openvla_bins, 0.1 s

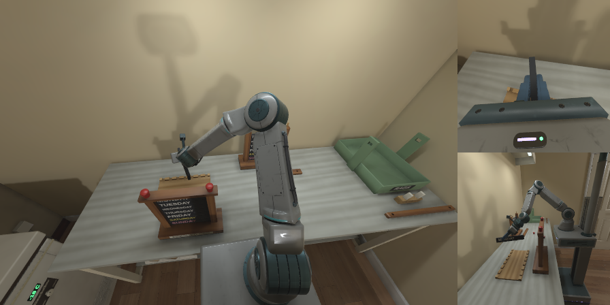R -256 13 816, -42 -2 91, 89 -22 40, 11. Base. Camera 800, 0 -71 -71

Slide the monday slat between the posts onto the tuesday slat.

139 115 122 129 118 122 0 128 128 128
